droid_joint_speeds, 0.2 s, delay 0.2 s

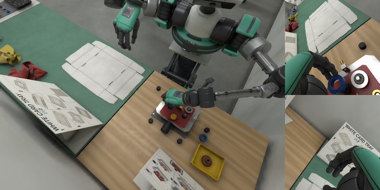R joints 119 52 -65 109 83 -104 55, 468 -178 359, 0 0 -100, 100 -1 0, 23, tips 15 28 124, 24 66 126, 6 66 125, -10 40 66, -21 39 60. L joints 108 44 -95 95 124 -66 -51, 491 70 132, 0 0 -100, 8 100 0, 33, tips 15 -23 124, 24 -71 126, 6 -70 125, -10 -42 56, -22 -42 51. Torso joints 219. Base. Camera 842 97 766, -43 -24 -87, -53 85 3

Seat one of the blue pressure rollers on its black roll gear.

[0.00, -0.01, 0.00, 0.00, 0.00, 0.00, 0.00, 0.76, 0.000, 0.000, 0.000, 0.000, 0.000, 0.000, 0.000, 0.000, 0.000, 0.000, 0.000, 0.000, 0.000, 0.000, 0.000, -0.01, 0.01, 0.00, -0.01, 0.00, 0.00, -0.02, 0.81, 0.000, 0.000, 0.000, 0.000, 0.000, 0.000, 0.000, 0.000, 0.000, 0.000, 0.000, 0.000, 0.000, 0.000, 0.000, 0.000, 0.000, 0.000, 0.00]
